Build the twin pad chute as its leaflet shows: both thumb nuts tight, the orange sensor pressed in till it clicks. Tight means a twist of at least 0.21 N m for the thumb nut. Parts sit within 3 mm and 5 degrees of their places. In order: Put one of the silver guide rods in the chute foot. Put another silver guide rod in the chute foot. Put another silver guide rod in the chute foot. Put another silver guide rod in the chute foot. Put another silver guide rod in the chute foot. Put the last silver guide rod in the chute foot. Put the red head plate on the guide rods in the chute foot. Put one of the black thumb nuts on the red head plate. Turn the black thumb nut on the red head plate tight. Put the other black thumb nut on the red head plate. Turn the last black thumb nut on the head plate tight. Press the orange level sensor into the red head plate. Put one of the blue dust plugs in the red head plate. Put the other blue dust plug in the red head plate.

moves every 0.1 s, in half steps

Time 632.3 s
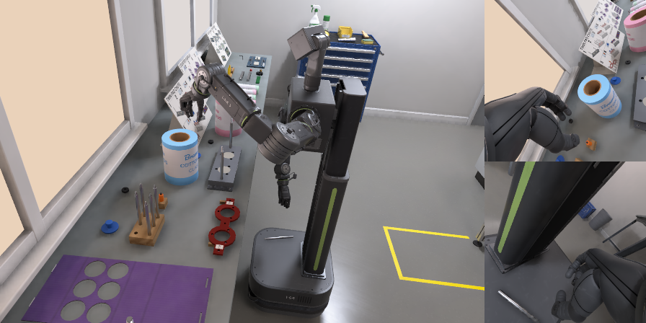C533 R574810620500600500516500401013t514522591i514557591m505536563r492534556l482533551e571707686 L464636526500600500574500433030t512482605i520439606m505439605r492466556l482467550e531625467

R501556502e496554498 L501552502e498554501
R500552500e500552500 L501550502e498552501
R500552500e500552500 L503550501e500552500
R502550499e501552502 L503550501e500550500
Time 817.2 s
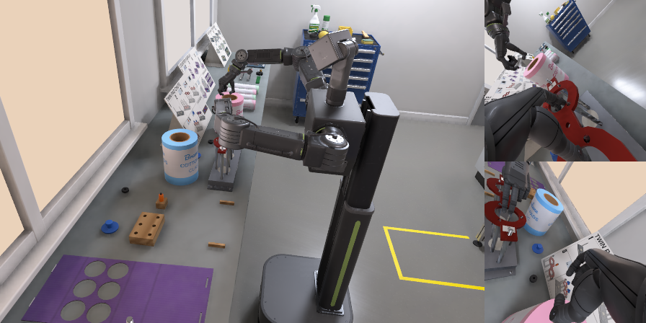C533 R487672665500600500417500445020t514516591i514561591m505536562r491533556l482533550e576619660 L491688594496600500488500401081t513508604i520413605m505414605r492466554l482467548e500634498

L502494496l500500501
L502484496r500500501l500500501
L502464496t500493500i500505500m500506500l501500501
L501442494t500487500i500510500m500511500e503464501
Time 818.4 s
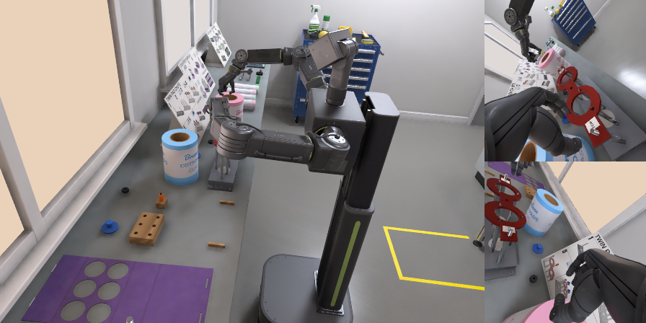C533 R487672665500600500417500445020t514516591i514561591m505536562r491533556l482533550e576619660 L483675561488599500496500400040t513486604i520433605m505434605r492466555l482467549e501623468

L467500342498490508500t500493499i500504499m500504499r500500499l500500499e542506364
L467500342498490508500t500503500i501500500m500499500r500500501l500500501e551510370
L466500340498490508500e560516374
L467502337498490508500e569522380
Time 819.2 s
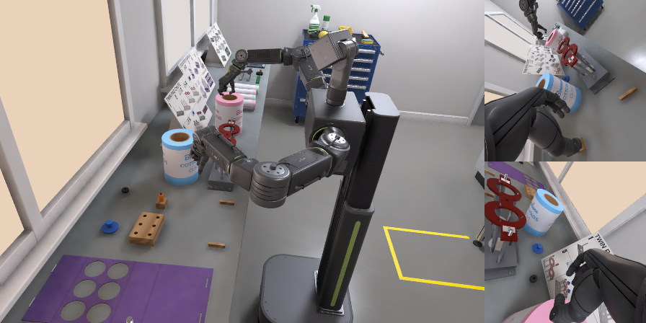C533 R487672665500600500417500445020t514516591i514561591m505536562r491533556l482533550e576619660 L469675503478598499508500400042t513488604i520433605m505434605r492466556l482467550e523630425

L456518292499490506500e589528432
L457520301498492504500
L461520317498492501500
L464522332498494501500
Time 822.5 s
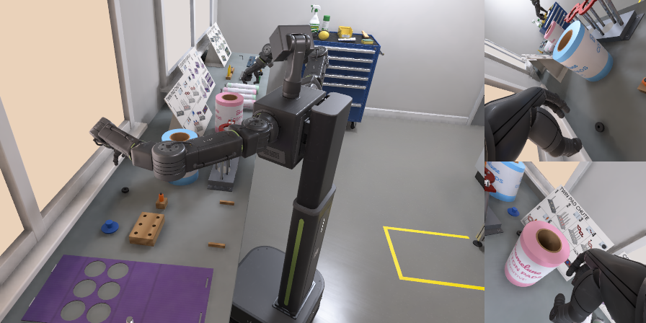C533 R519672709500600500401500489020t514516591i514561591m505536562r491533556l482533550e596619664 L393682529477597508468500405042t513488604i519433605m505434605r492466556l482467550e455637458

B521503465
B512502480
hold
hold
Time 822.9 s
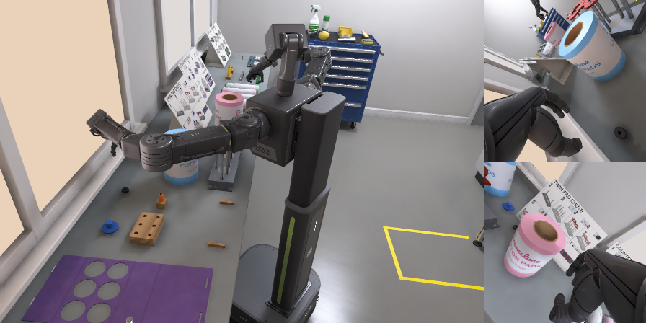C533 R524672713500600500400500494020t514516591i514561591m505536562r491533556l482533550e599620664 L388682539477597509463500407042t513488604i519433605m505434605r492466556l482467550e444637467

hold
hold
hold
L500512500
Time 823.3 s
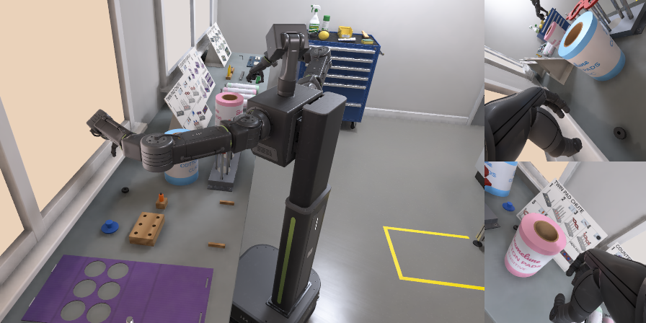C533 R524672713500600500400500494020t514516591i514561591m505536562r491533556l482533550e599619664 L388682539477597509463500407042t513488604i519433605m505434605r492466556l482467550e444637468

L502524499
L503550498
L502576499
L498606501
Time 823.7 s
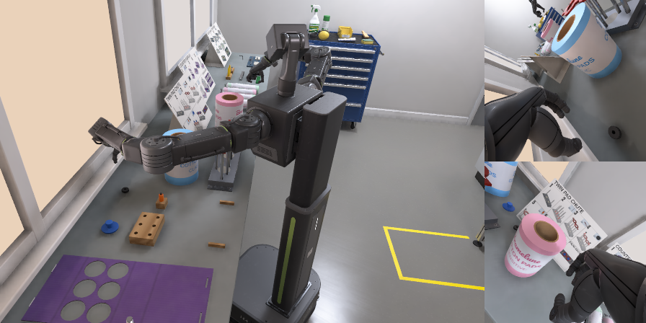C533 R525672712500600500400500494020t514516591i514561591m505536562r491533556l482533550e599619664 L389692539477597509463500407042t513488604i519433605m505434605r492466556l482467550e444639468

L498624501
L498624501
L501610497e488530525
L502582499
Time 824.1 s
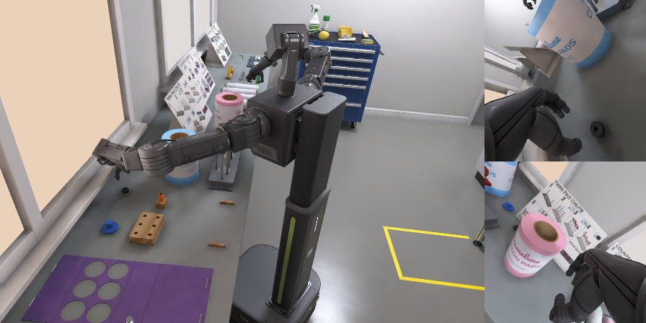C533 R524672713500600500400500494020t514516591i514561591m505536562r491533556l482533550e599619664 L388712540478597509463500407042t513488604i519433605m505434605r492466556l482467550e442645472

L502554499
L502528499
hold
hold
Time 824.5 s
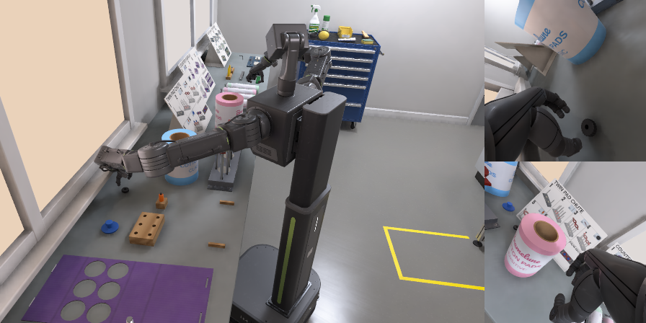C533 R524672713500600500400500494020t514516591i514561591m505536562r491533556l482533550e599619664 L388717540478597509463500407042t513488604i519433605m505434605r492466556l482467550e441647474

hold
L504508499
L504522499
L506542501
L504558499
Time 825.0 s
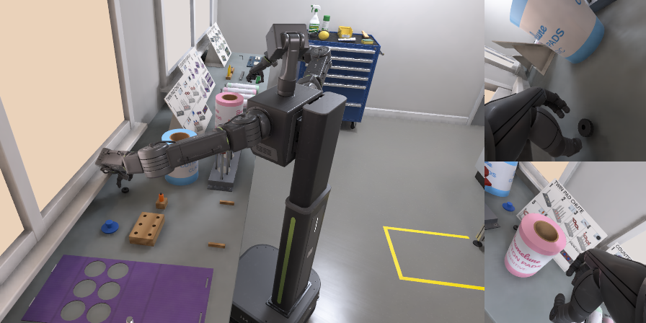C533 R524672713500600500400500494020t514516591i514561591m505536562r491533556l482533550e599619664 L388721540477597509463500407042t513488604i519433605m505434605r492466556l482467550e441648474

L504556499
L502544499
L502524499
hold
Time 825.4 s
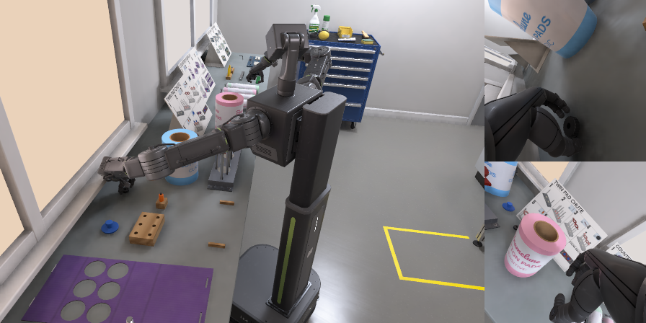C533 R524672713500600500400500494020t514516591i514561591m505536562r491533556l482533550e599619664 L389729540478597509463500407042t513488604i519433605m505434605r492466556l482467550e441652477

hold
Lt500497500i500502500m500502500
Lt500491500i500508500m500507500
Lt500488500i500512500m500511500
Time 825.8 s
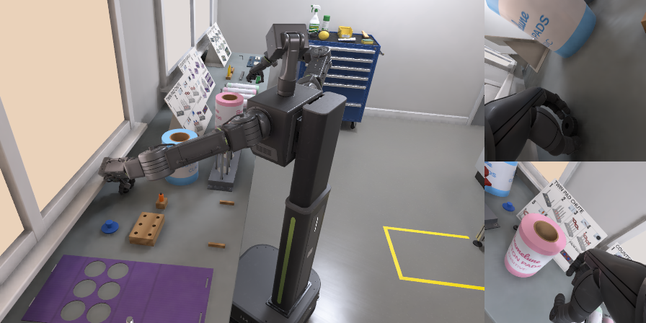C533 R524672713500600500400500494020t514516591i514561591m505536562r491533556l482533550e599619664 L389729540477597509463500407033t513483604i519438605m505438605r492466556l482467550e441653477

Lt500489500i500511500m500511500
Lt499500500i500501500m501500500
Lt500496499i500500499m500500499r500500499l500500499
L502500499t501489497i500503499m500502498r500500497l500500498
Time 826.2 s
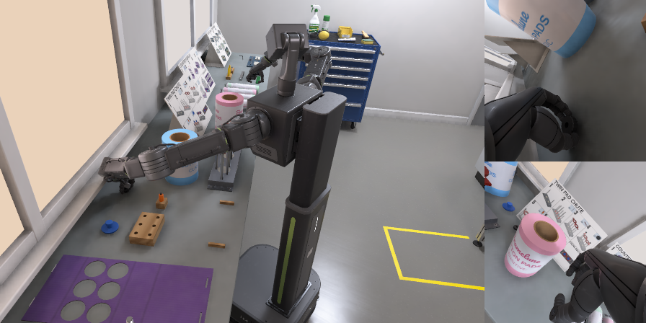C533 R524672713500600500400500494020t514516591i514561591m505536562r491533556l482533550e599619664 L389729540477597509463500407025t513479604i520442605m505441605r492466555l482467550e441653477

Lt502486496i499505498m500506498l501500498
Lt501489497i499506499l501500498
Lt501488497i499508498m500507498r500500498l501500498
Lt501489497r500500498
Lr500500498l500500498
Lt501488497r500500498l500500498
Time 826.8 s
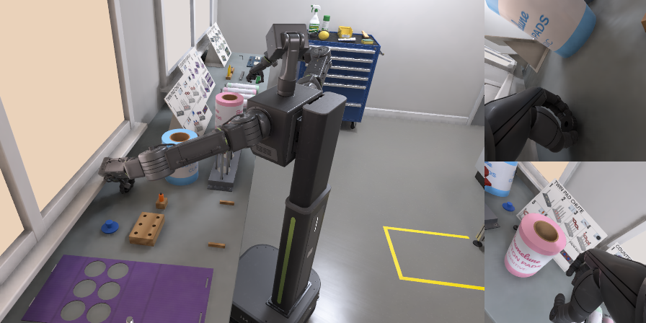C533 R524672713500600500400500494020t514516591i514561591m505536562r491533556l482533550e599619664 L389730540477597509463500407022t513478604i520443605m505442604r492466551l482467546e441653477

hold
Li499507499r500500498l500500498
L503494498
L506488498
L509474499r500499498l500499499
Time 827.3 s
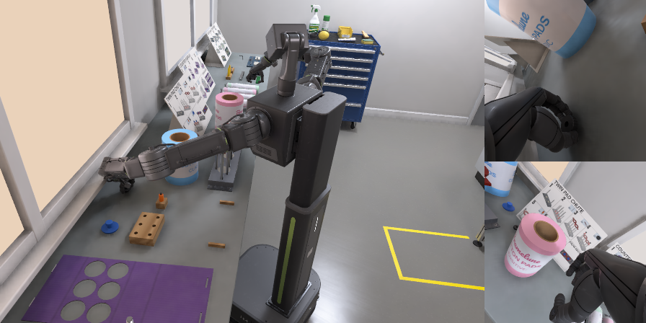C533 R524672713500600500400500494020t514516591i514561591m505536562r491533556l482533550e599619664 L389729540477597509463500407022t513478604i520443605m505443604r492466549l482467544e441652476

L513454498
L513430498
L512408499e508458473
L514386507499498498500
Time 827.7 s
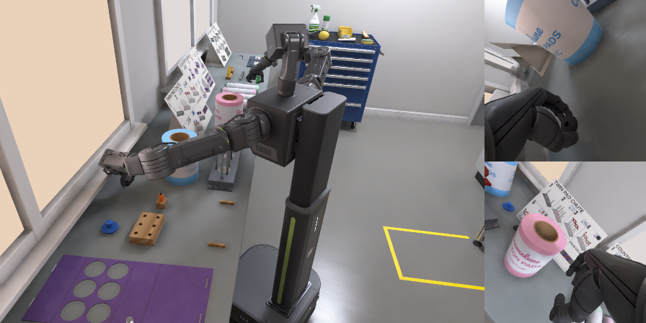C533 R524672712500600500400500494020t514516591i514561591m505536562r491533556l482533550e599619664 L391719540477597509463500407022t513478604i520443605m505443604r492465547l482466543e443647472

L524368518499496498500r499499499l500499499
L532354527499494498500
L542348535500494500500
L553352544502492499500
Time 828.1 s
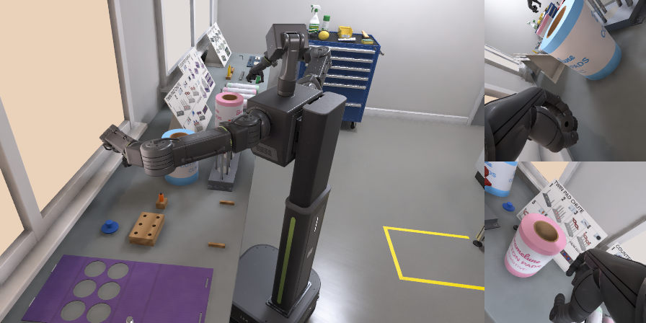C533 R524672713500600500400500494020t514516591i514561591m505536562r491533556l482533550e599619664 L395695544477597508466499406022t513478604i520443605m505443604r491465547l482465542e445640466

L570364559502488499500
L590390575502486499500
L607422590500482500500e490468518
L618452599500480500500e480472532
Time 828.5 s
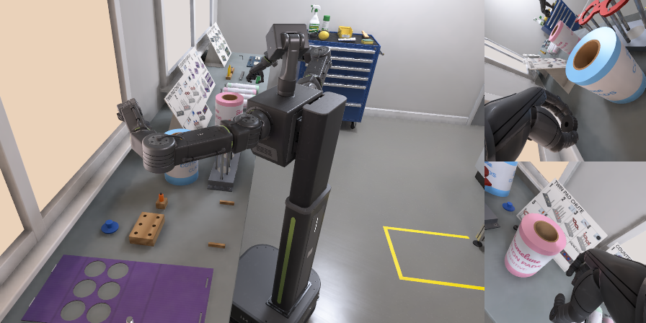C533 R524672712500600500400500494020t514516591i514561591m505536562r491533556l482533550e598619664 L409675556476597506474499403022t513478604i520443605m505443604r491465547l482465542e446635466

L624476605502480499500e473472546
L627490605501480497500
L627496605502480499500
L627500605502480499500
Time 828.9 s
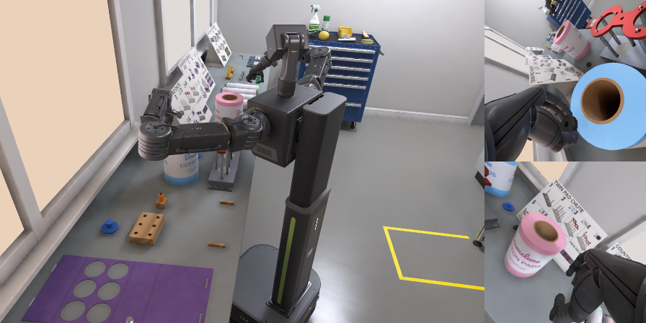C533 R524672713500600500400500494020t514516591i514561591m505536562r491533556l482533550e599620664 L430672574476597502486499401022t513478604i520443605m505443604r491465547l482465542e440630476

L627500605502478499500
L627500605503478498500
L627498605503478498500e474466661
L627498605503480498500e489466672
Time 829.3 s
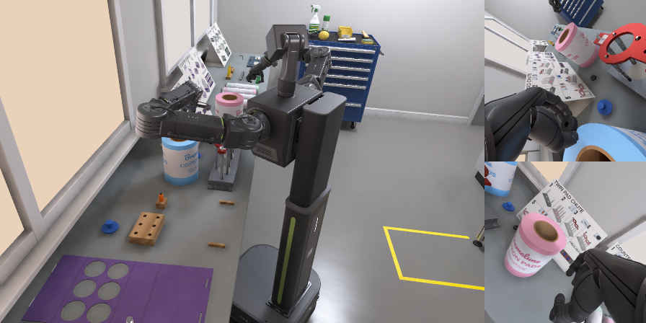C533 R524672713500600500400500494020t514516591i514561591m505536562r491533556l482533550e599619664 L452672592476597499499499400022t513478604i520443605m505443604r491465547l482465542e434625499

L627498605502480499500e509464684
L626498604503480501500e534452686
L623498603503480501500e561432680
L616498596503480501500e579430663
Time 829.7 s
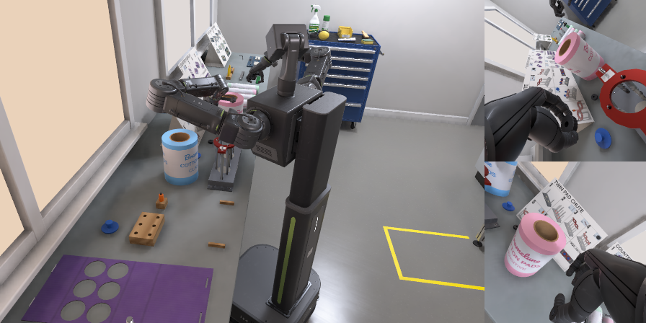C533 R524672713500600500400500494020t514516591i514561591m505536562r491533556l482533550e599619664 L474672611476597497511499401022t513478604i520443605m505443604r491465547l482465542e438616531

L604498585502482499500e590436640
L588498571502484499500e583456611
L571500556502488499500e573470586
L554500541502490499500e560478561
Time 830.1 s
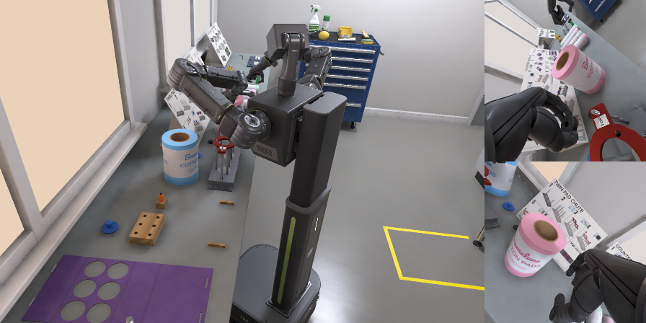C533 R525672713500600500400500494020t514516591i514561591m505536562r491533556l482533550e599619664 L490672624476597494520499402022t513478604i520443605m505443604r491465547l482465542e453607552

L535498527e545478540
L520498516e530484523
hold
hold
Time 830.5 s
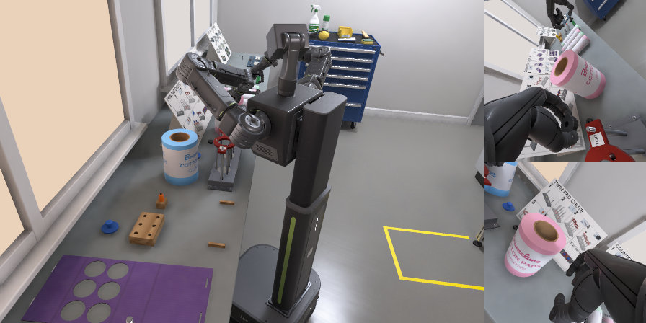C533 R525672713500600500400500494020t514516591i514561591m505536562r491533556l482533550e599619664 L495672628477597494523499403022t513478604i520443605m505443604r491465547l482465542e459604557

hold
Lt502488497i499507498m500505499r500499500
hold
hold
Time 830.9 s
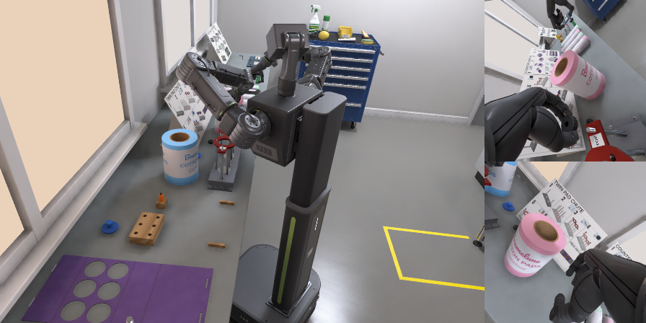C533 R525672713500600500400500494020t514516591i514561591m505536562r491533556l482533550e599619664 L495672628477597494523500403022t514478604i520443605m505443605r491464547l482465542e459604557

hold
hold
L499498496
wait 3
L501504494
L501510494500498500500
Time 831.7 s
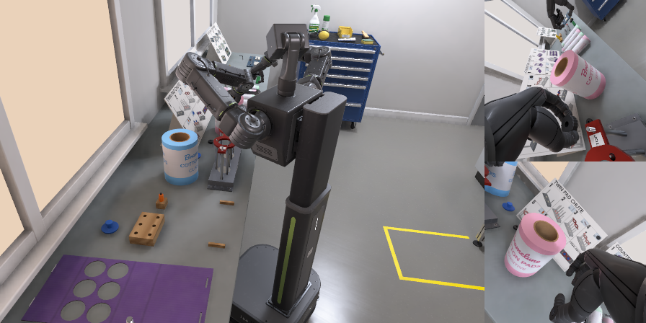C533 R525672713500600500400500494020t514516591i514561591m505536562r491533556l482533550e599619664 L495673628477597494523500403022t514478604i520443605m505443605r491464547l482465542e459604557

L503520493
L503528493e493528512
L503528493e491534511
L503522493e489536509
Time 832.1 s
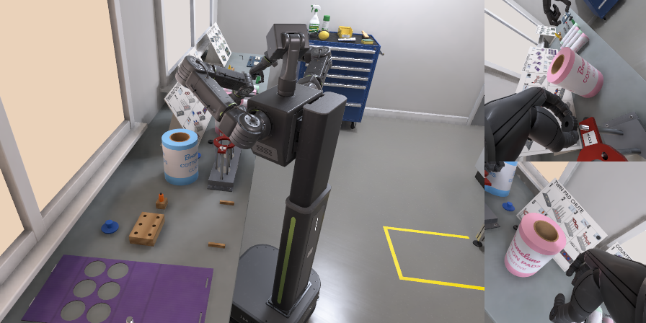C533 R525672713500600500400500494020t514516591i514561591m505536562r491533556l482533550e599619664 L495677628477597494524500403022t514478604i520443605m505443605r491464547l482465542e458607558

Le493524507
L502504496
hold
hold
hold
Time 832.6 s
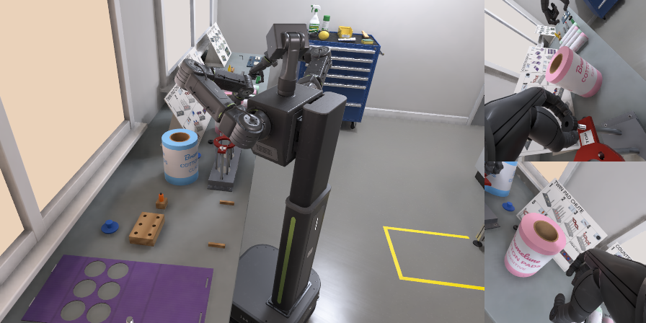C533 R525672713500600500400500494020t514516591i514561591m505536562r491533556l482533550e599619664 L496678627477597494524500403022t514478604i520443605m505443605r491464547l482465542e457610559

L501500494
L501502494
L501506494
L502510496
L502512496
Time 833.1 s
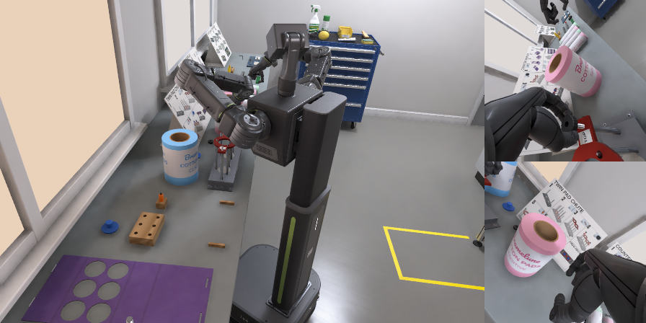C533 R525672713500600500400500494020t514516591i514561591m505536562r491533556l482533550e599619664 L496679627477597494524500403022t514478604i520443605m505443605r491464547l482465542e457611559

L501512497
L501510497
L501508497e492522503
Le495518503
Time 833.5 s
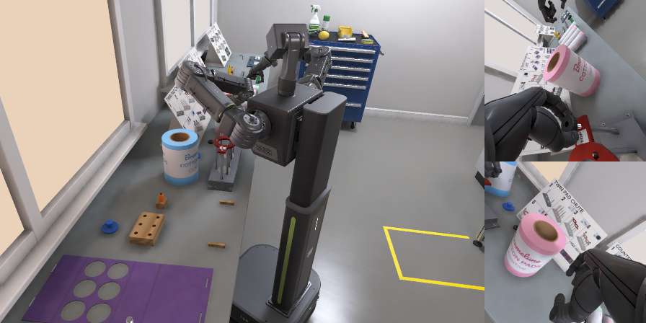C533 R525672713500600500400500494020t514516591i514561591m505536562r491533556l482533550e599619664 L496681627477597494524500403022t514478604i520443605m505443605r491464547l482465542e457613560

hold
hold
hold
L501504497
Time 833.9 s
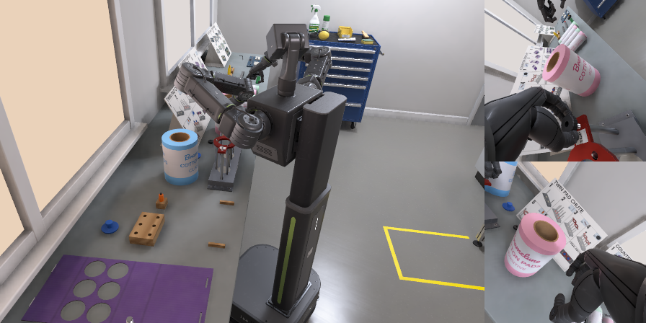C533 R525672713500600500400500494020t514516591i514561591m505536562r491533556l482533550e599619664 L496682627477597494524500403022t514478604i520443605m505443605r491464547l482465542e456614560

L501508497
L501510497e499516506
L502510496501506502500t500488497m500506498e490522499
L501506494500540500500
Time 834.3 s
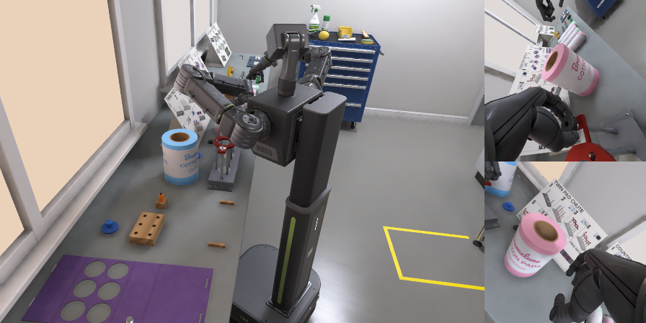C533 R525672713500600500400500494020t514516591i514561591m505536562r491533556l482533550e599619664 L496683627477597494523500403022t514478604i520443605m505443605r491464547l482465542e456616560

L500504493500576500500
L499500491500604500500
L499500491502608499500t501491498i499505499m500504499
L500500493502580499500t500497500i500502500m500502500
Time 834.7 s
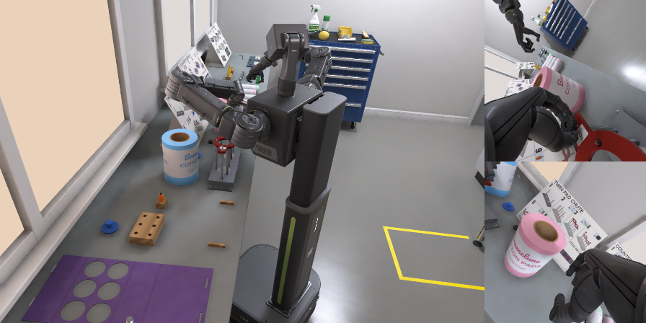C533 R524672713500600500400500494020t514516591i514561591m505536562r491533556l482533550e599619664 L496684627476597506473499404022t513478604i520443605m505442605r491464547l482465542e448619551

Lt500501500i500499500m500499500
Lt500502500
Lt500502500i500498500m500498500
Lt500502500i500498500m500498500
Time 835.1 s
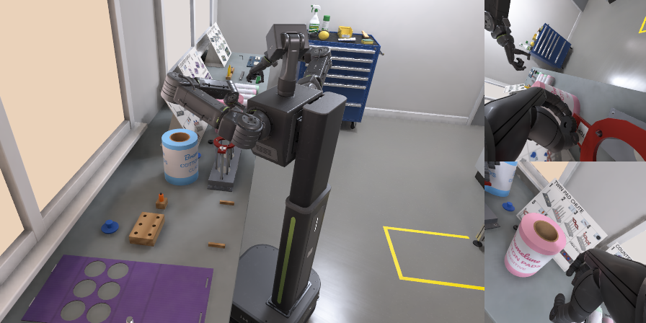C533 R525672713500600500400500494020t514516591i514561591m505536562r491533556l482533550e599619664 L496684627478597510456500410027t513480604i520441605m505440605r491464547l482465542e446619549

Lt500505500i500494500m500494500r500501501l500500501
Lt500509500i500491500m500491500l501502502
Lm500493500r500502505l500501503
Lt500506500r500501504l501502505
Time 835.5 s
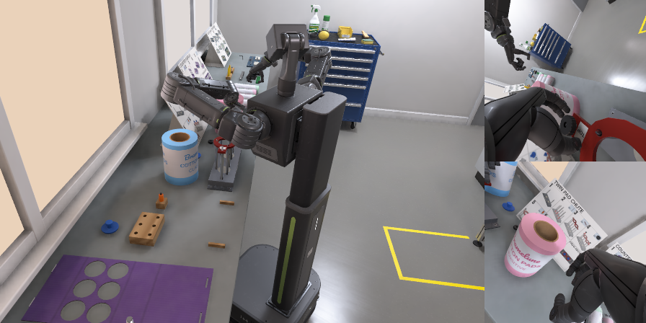C533 R525672713500600500400500494020t514516591i514561591m505536562r491533556l482533550e599619664 L496684627478597510456500410043t513488604i520433605m505432605r491466550l482466545e445619548

hold
Lr500500502
L499498496499500498500l500500502
L498498497495500489500r500500502
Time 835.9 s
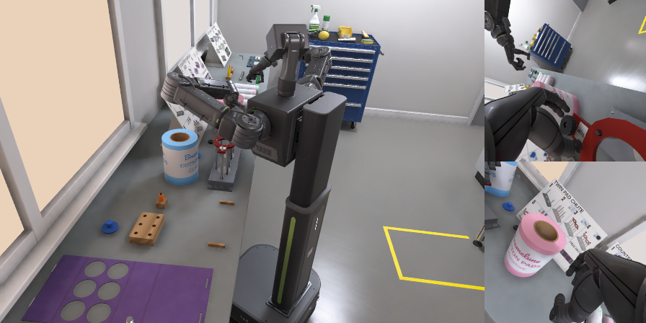C533 R525672713500600500400500494020t514516591i514561591m505536562r491533556l482533550e599619664 L496684627479597510456500410046t513490604i520432605m505432605r491466553l482467548e445619548

L496498498489500476500
L496498501485500467500r500500502l500500501
L497498502484500465500
L503498512488500474500
